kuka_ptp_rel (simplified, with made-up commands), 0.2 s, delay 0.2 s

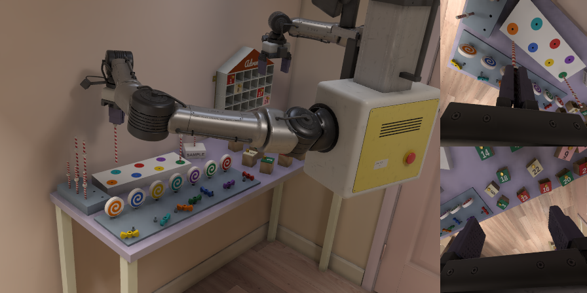R joints 113 20 -94 83 -69 96 -116, 544 -59 348, 0 0 -100, 0 -100 0, 94. L joints 122 76 -115 88 94 -96 51, 475 567 256, 2 5 -100, 65 -76 -2, 5. Torso joints 338. Base. Camera -780 969 764, 78 -48 -41, -50 -86 7

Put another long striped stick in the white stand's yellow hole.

R: PTP_REL {A1 0.02, A2 0.00, A3 0.01, A4 -0.05, A5 0.00, A6 0.03, A7 -0.04}
L: PTP_REL {A1 -0.59, A2 -2.88, A3 -0.01, A4 2.85, A5 1.33, A6 1.21, A7 12.99}
L: GRIP(5.4)
